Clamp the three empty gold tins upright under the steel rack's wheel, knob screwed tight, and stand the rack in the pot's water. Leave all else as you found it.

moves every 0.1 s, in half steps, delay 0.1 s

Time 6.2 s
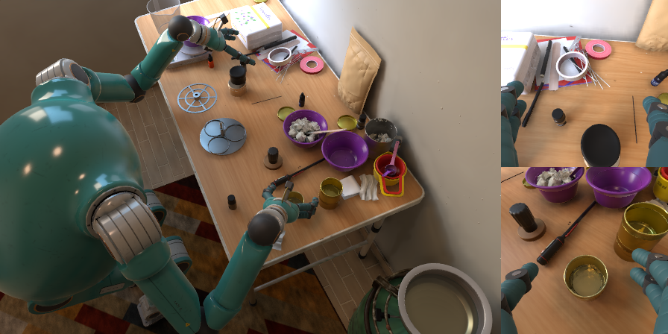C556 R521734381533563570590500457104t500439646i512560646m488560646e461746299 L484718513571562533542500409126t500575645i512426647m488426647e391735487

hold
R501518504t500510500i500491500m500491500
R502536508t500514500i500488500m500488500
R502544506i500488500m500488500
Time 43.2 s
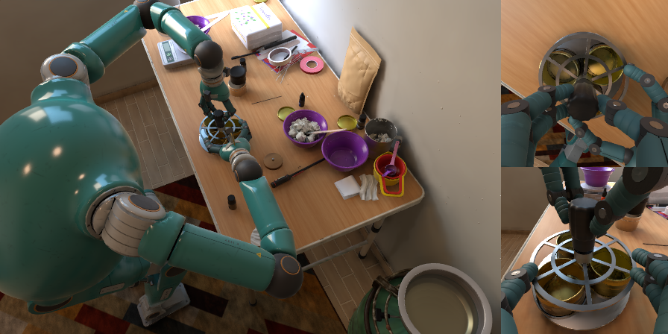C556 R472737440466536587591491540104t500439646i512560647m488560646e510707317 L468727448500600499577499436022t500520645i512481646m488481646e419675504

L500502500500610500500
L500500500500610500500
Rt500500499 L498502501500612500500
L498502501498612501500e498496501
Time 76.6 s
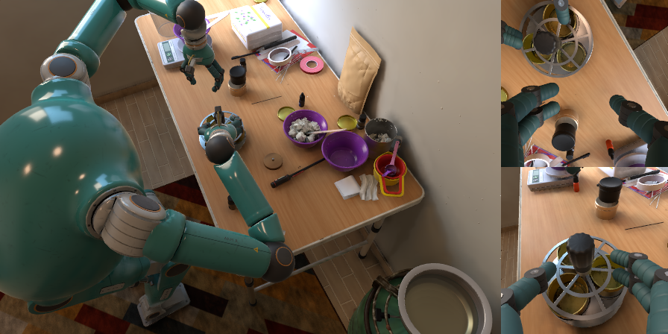C556 R469727441493558581600500508060t500461646i512536647m488538647e507718333 L456708469500600500403500522055t500537645i512464646m488464646e395663513

R496496506491510499500t500502500i500499500m500498500 L479486534500480500500
R499498503494506500500t500507499i500496499m500494499 L490492520500488500500
R500498500t500498500i500504500m500501500
Ri500503500
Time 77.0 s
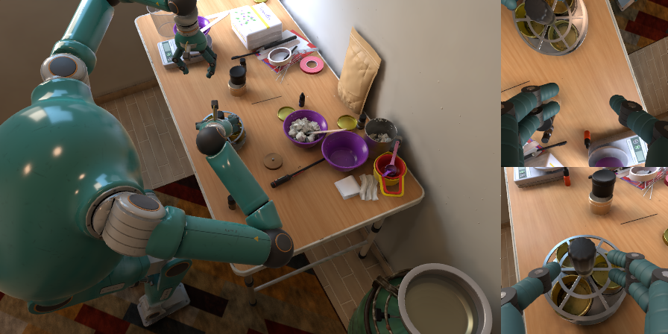C556 R469727442498563578600500502050t500466645i512532646m488534646e507717338 L452706476500600500400500509055t500537645i512464646m488464646e390661514

hold
hold
R498504513t500509500i500491500m500492500 L501498502497494499500
R496508527t500512500i500488500m500488500 L504498505494486496500
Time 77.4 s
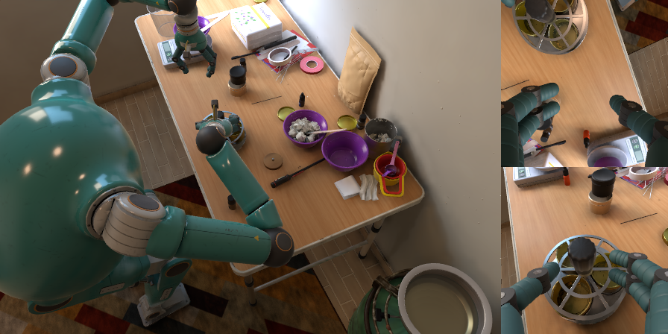C556 R468727442498563578600500502054t500464645i512535646m488535646e506717339 L452706476500600499400500509055t500537645i512464646m488464646e389661514

R494508527t500512500i500488500m500488500 L505498509493478492500
R496506520t500512500i500488500m500488500 L506496511490472489500
R497502511t500505500i500496500m500496500 L507496510487468487500
Rt500507498i500495499m500495499 L508496512487468487500
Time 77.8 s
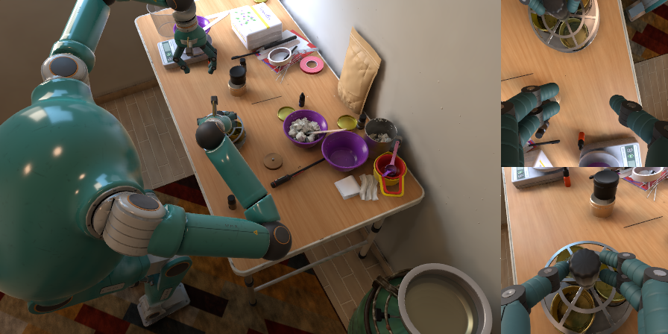C556 R468728447498563578600500502027t500478646i512521647m488523647e505718343 L454705478508599494401507490055t500537645i512464646m488464646e383661515

Rt500516493i500489496m500487496 L509496514487468485500e460486498
Rt500526487i500481492m500479492 L508496512487468485500e460486498
Rt500526487i500481492m500478491 L508496512487466485500
R500498500t500527487i500479492m500475491 L508496512487466487500
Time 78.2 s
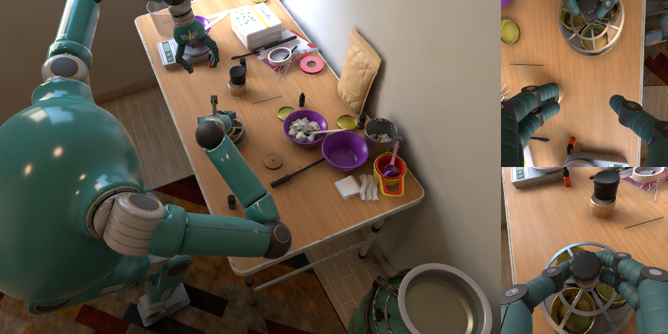C556 R467728448498563578600500502023t500480645i512519646m488522646e505718343 L456704480521597487407515465055t500537645i512464646m488464646e375659515

R500482500i500480492m500476491 L506498511487468487500
R503462497 L507496510489468487500
R515442487502504499500 L507496510489468485500
R531434473502506499500 L507496510487468485500
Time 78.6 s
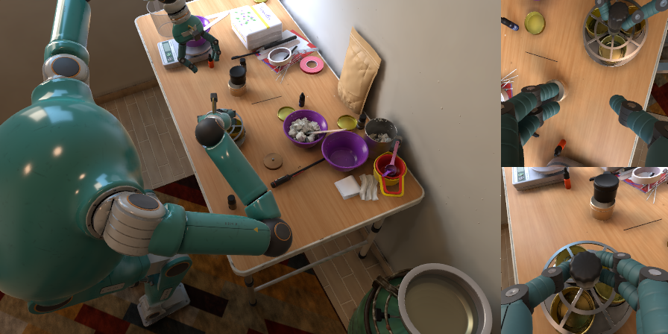C556 R468723447499563578600500502023t500480644i512519646m488522646e507715344 L458703483534593486421520442055t500537645i512464646m488464646e367658514

R550442454500508500500 L506496513487466487500
R565456439500512500500 L507496510487466487500
R573464432500516500500 L507496508487468487500
R573468432500516500500 L507496510487468487500
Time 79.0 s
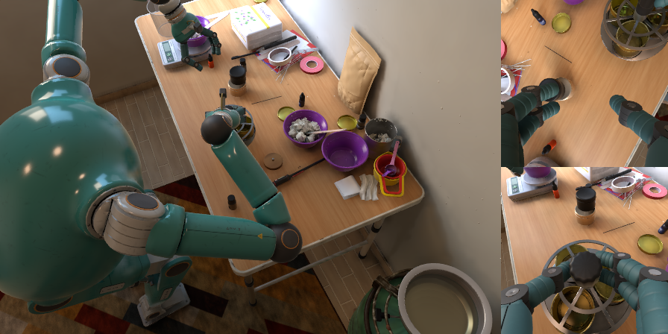C556 R480713436505563578600500494023t500480644i512519646m488522646e512706330 L460702485546588487440520422055t500537645i512464646m488464646e361656513

R573472432500516500500 L508496512487468485500
R574478428500518500500e495458399 L507498510489468485500
R573484426500522500500e488454397 L507496510489466487500
R573490426500524500500 L507496510487466487500
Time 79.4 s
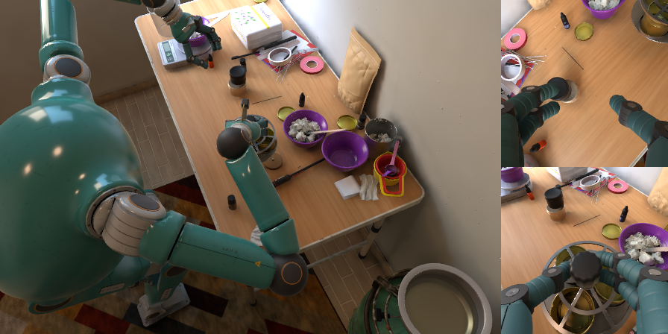C556 R496708421515563576598500481023t500480644i512519646m488522646e511698308 L462701488558581492463517409055t500537645i512464646m488464646e356654511

R573494426500524500500 L507496510487468487500
R570496425500524500500 L507496510487468487500
R570498425499526498500 L509496510487466485500
R572498424499526498500 L507498508487466487500
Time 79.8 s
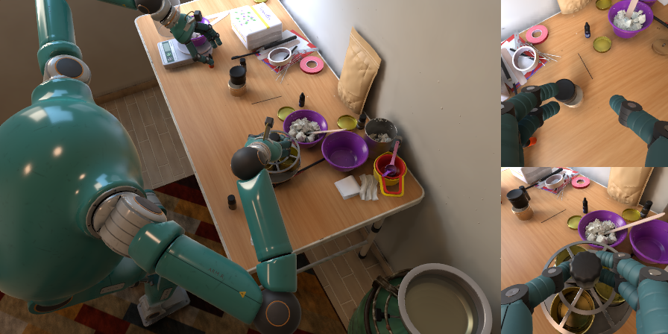C556 R512707404528563573593500464023t500480644i512519646m488522646e503687288 L464700490567574500489510401055t500537645i512464646m488464646e353653510

R573498426500526500500 L507496508487468487500
R573498426500526500500 L507496508489472487500
R574500428499528498500 L506498506493478490500
R574500430499528498500 L504498505494484494500
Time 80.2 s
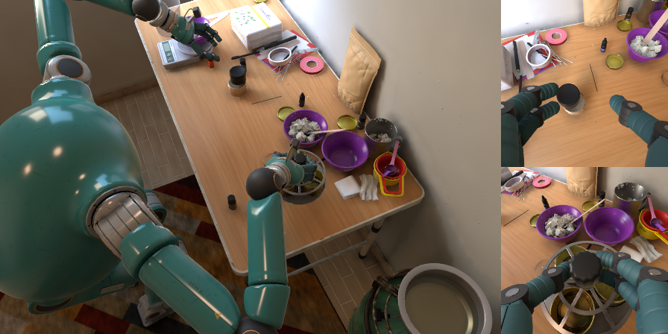C556 R528708388541563565584500446023t500480644i512519646m488522646e493679275 L466699492573568509511502401055t500537645i512464646m488464646e353654510

R574502430502528499500
R574502430499530498500 L500500500500498500500
R577504431499530498500
R575506434499530498500
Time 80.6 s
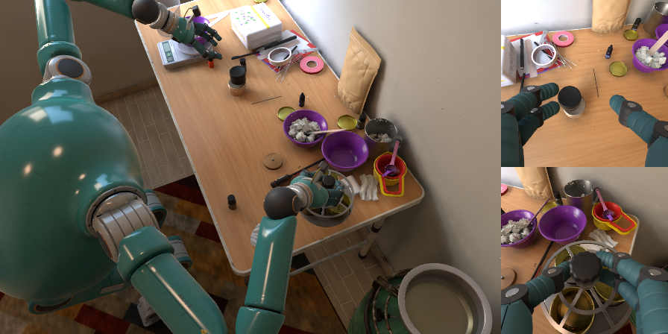C556 R545709373555563555571500429023t500480644i512519646m488522646e487685270 L466699493573567512517500401055t500537645i512464646m488464646e353654510

R576510436500532500500m500475490
R579510439500534500500
R580514441499534498500
R578516443499534498500
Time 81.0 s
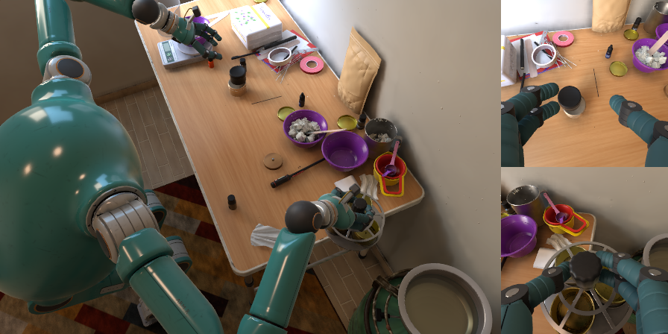C556 R562712358566563541552501415023t500480644i512519646m488522646e487687270 L466699493573567512516500401055t500537645i512464646m488464646e353654510

R580520447500534500500
R581520451499536498500
R580522453497534499500
R572520456497532499500
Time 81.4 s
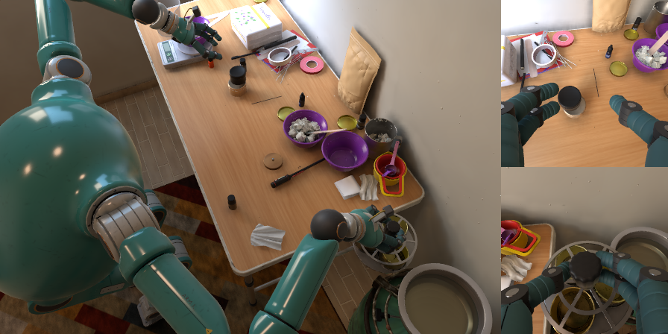C556 R581717346575563522528500404023t500480644i512519646m488522646e492688275 L466699493573567512517500401055t500537645i512464646m488464646e353654510

R553514468499524498500
R534508481500516500500
R516500491500508500500
hold
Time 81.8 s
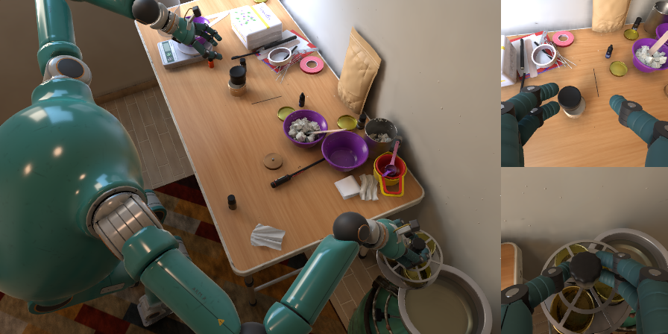C556 R592721339577563509512500401023t500480644i512519646m488522646e496691279 L467699493573567512516500401055t500537645i512464646m488464646e353654510

hold
hold
hold
hold
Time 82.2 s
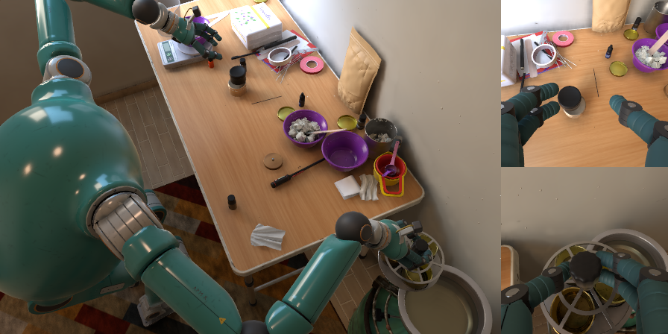C556 R592721339577563509512500401023t500480644i512519646m488522646e496691279 L466699493573567512516500401055t500537645i512464646m488464646e353654510

hold
R498494501
hold
hold
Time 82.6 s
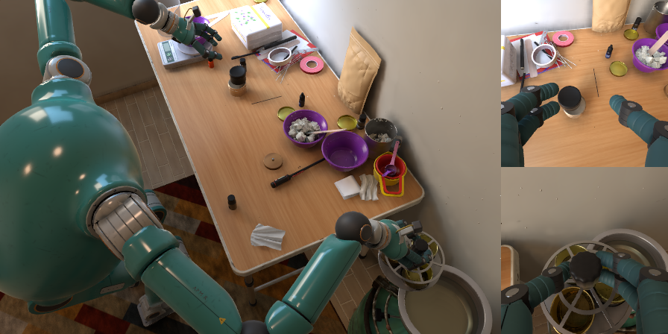C556 R592721339577563509512500401023t500480644i512519646m488522646e496691279 L466699493573567512516500401055t500537645i512464646m488464646e353654510

R498496501
hold
hold
R511500488
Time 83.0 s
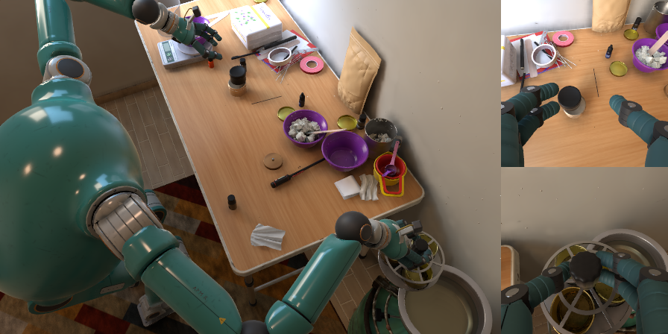C556 R592721339577563509512500401023t500480644i512519646m488522646e496691279 L466699493573567512516500401055t500537645i512464646m488464646e353654510

R524504471
R544508452498500501500e501504502
R558512439499500503500
R564516431499500503500
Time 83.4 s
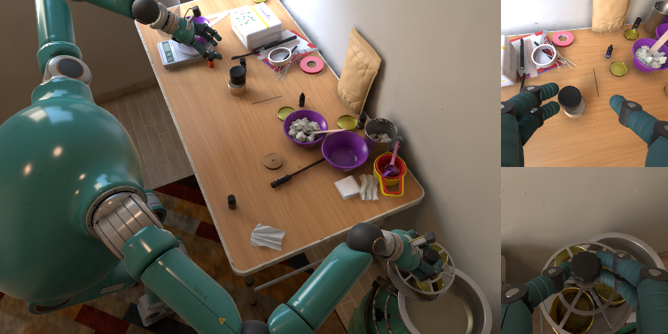C556 R601723330576564509512500401023t500480644i512519646m488522646e496692280 L466699493573567512516500401055t500537645i512464646m488464646e353654510

R566516431498500501500
R558528437496500501500
R545542452
R523558474
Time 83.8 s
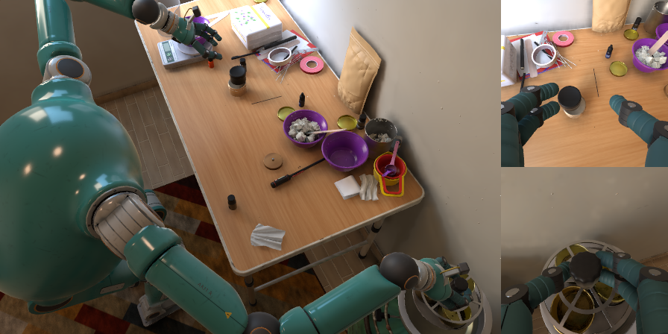C556 R614730316575565508512498401023t500480644i512519646m488522646e499694285 L466699493573567512516500401055t500537645i512464646m488464646e353654510

R506566492500500500500
R498564501
R498554501
R498542501
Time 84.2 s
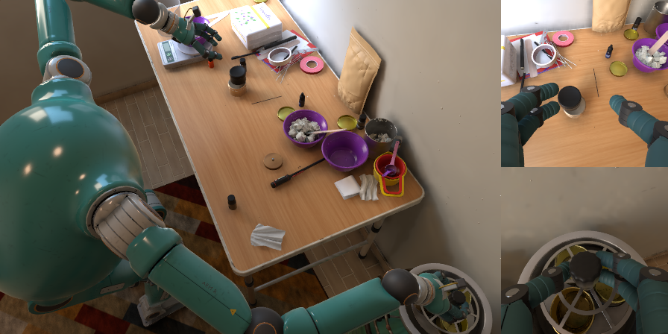C556 R615745315575565508512498401023t500480644i512519646m488522646e499701288 L466699493573567512516500401055t500537645i512464646m488464646e353654510

R498532501
R498516501t500526488i500481493m500474489
R498504501
hold
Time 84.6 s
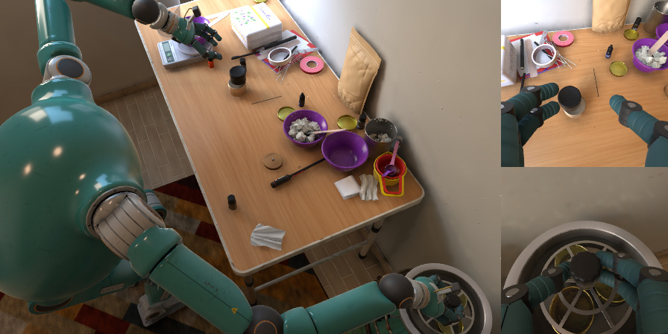C556 R615749315576565508512498401023t500480645i512519646m488522646e499703289 L466699493573567512516500401055t500537645i512464646m488464646e353654510

hold
R494512502
R492524501
R494528500
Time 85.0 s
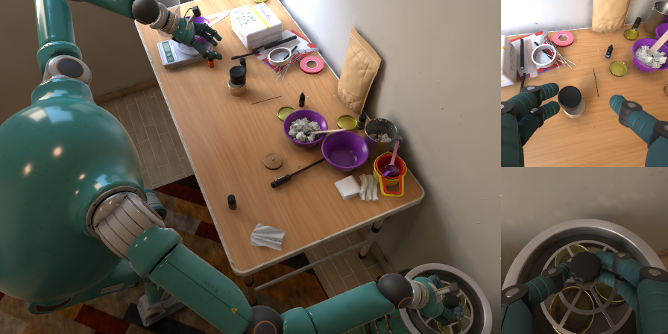C556 R614752315575565508512498401023t500480645i512519646m488522646e499704289 L466699493573567512516500401055t500537645i512464646m488464646e353654510

R497524499
R498514501
hold
hold
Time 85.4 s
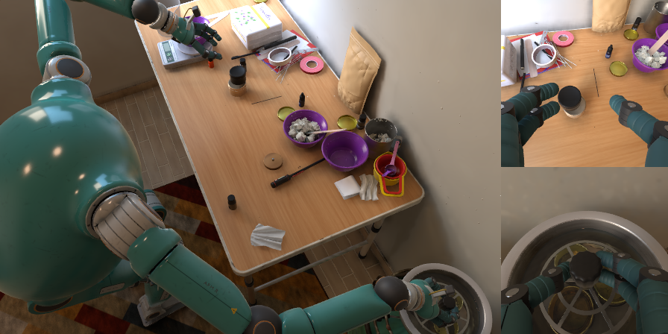C556 R614754315576565508512498401023t500480644i512519646m488522646e498706290 L466699493573567512516500401055t500537645i512464646m488464646e353654510

hold
Rt500514495i500490497m500486495
R498504501t500499500i500499500m500499500
Rt500499500i500501500m500501500
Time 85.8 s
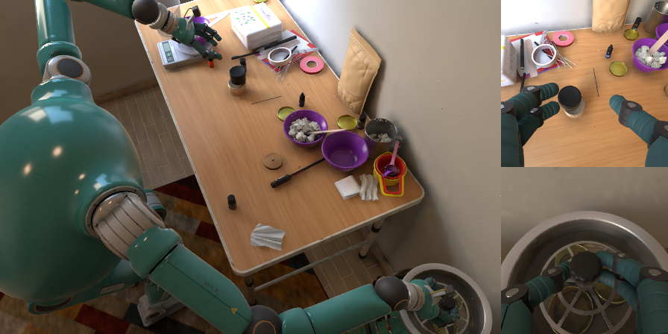C556 R614754315576565508512498401024t500480645i512520646m488522646e498706290 L466699493573567512516500401055t500537645i512464646m488464646e353654510

R498500501t500497500i500502500m500502500
R491488499t500497500i500503500m500503500
R480470498t500492500i500509500m500507500e488488475
R465448495t500484500i500519499m500516500e477474455 L500498500
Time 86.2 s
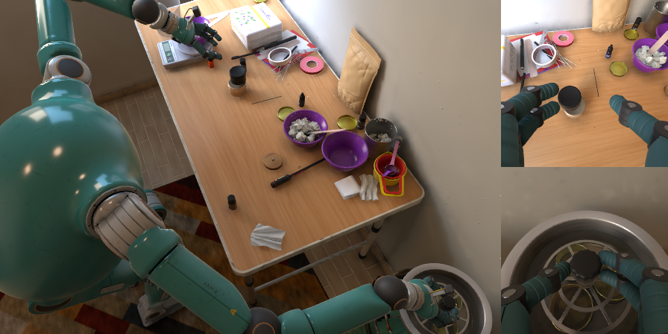C556 R612751315575565508512498401034t500475645i512525647m488526647e497704287 L466699493573567512516500401055t500537645i512464646m488464646e353654510

R451434493t500479501i500525499m500520500e470456440
R438430490i500517500m500515500e464444434
R430434491i500508500e456440434
R428440492i500501500e454448443
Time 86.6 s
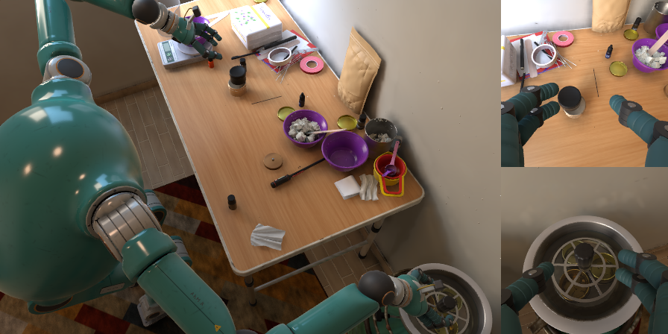C556 R598737313576565508512498401073t500455646i512546646m488545647e489693273 L466699493573567512516500401055t500537645i512464646m488464646e353654510

R432446492m500501500e456462453
R449460493
R467474496
R484488497
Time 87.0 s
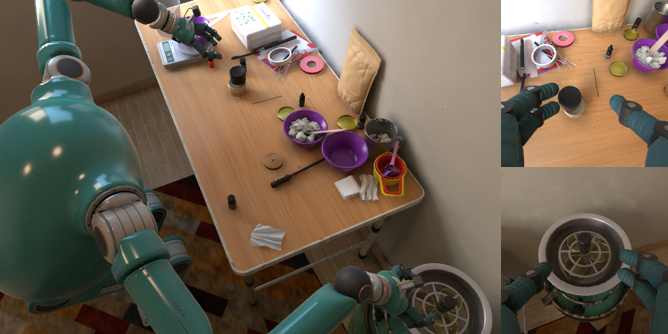C556 R587728313575565508512498401074t500454646i512546646m488545647e481688265 L466699493573567512516500401055t500537645i512464646m488464646e353654510

hold
R500500500
hold
hold
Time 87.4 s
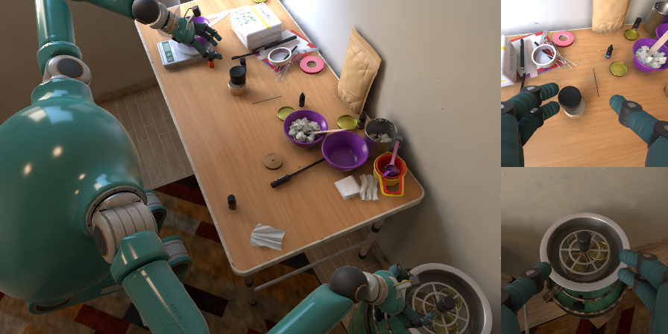C556 R586728312575565508512498401074t500454646i512546646m488545647e480688265 L466699493573567512516500401055t500537645i512464646m488464646e353654510

hold
R502502499
hold
R500502500
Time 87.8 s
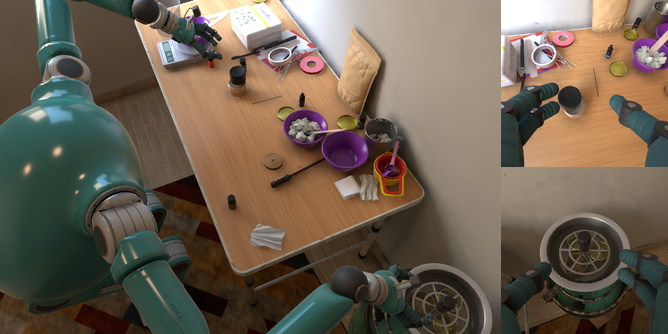C556 R586728312575565508512498401074t500454646i512546646m488545647e480688265 L466699493573567512516500401055t500537645i512464646m488464646e353654510

hold
hold
hold
hold
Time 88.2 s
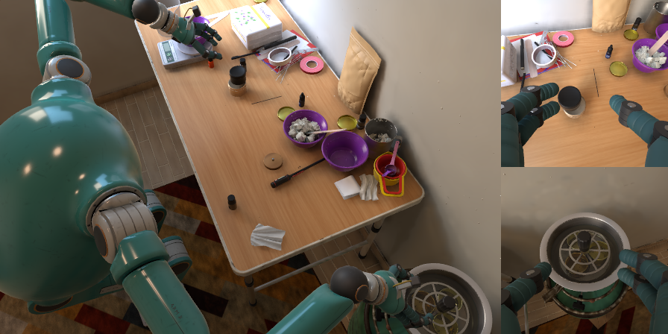C556 R586728312575565508512498401074t500454646i512546646m488545647e480688265 L466699493573567512516500401055t500537645i512464646m488464646e353654510

hold
hold
hold
hold
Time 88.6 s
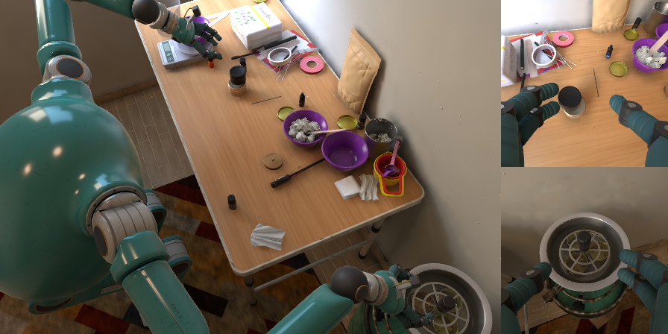C556 R586728312575565508512498401074t500454646i512546646m488545647e480688265 L466699493573567512516500401055t500537645i512464646m488464646e353654510

hold
hold
hold
hold
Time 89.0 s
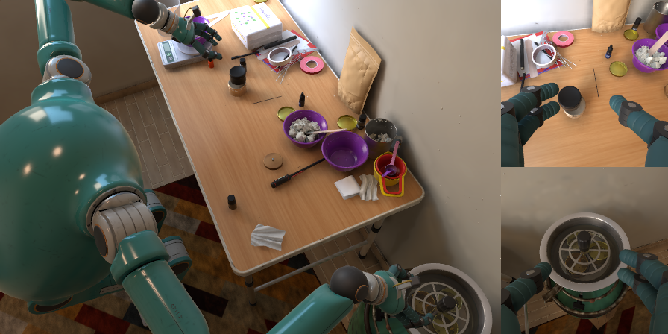C556 R586728312575565508512498401074t500454646i512546646m488545647e480688265 L466699493573567512516500401055t500537645i512464646m488464646e353654510

hold
hold
hold
hold
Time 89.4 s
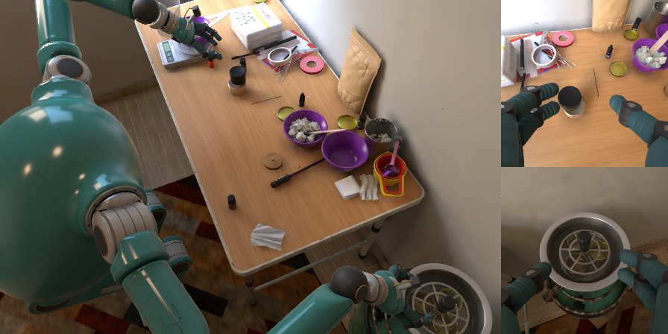C556 R586728312575565508512498401074t500454646i512546646m488545647e480688265 L466699493573567512516500401055t500537645i512464646m488464646e353654510

done
